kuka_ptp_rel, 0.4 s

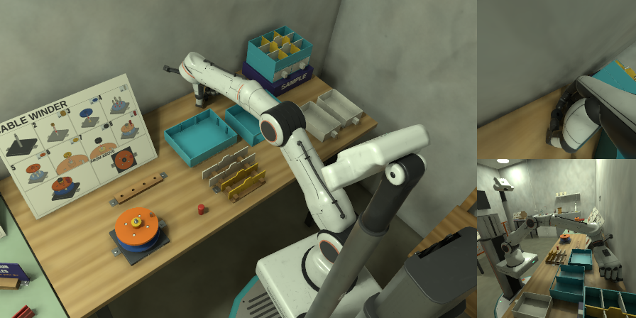R joints -11 50 57 -57 69 58, 851 43 779, 0 0 -100, 64 -77 0, 12, tips 24 42 155, 25 88 157, 9 62 106, -14 57 94, -30 55 84. Torso joints 334. Base. Camera -264 582 1913, 54 -35 -77, -47 -88 7

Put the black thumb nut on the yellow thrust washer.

GRIP(0.0)
SET_thumb({thumb_x 0.9, thumb_y 1.4, thumb_z -1.7})
SET_index({index_x 0.3, index_y -1.7, index_z -2.4})
SET_middle({middle_x 0.0, middle_y -1.1, middle_z -4.3})
SET_ring({ring_x 0.1, ring_y 0.1, ring_z -4.0})
SET_little({little_x 0.6, little_y 1.3, little_z -4.2})
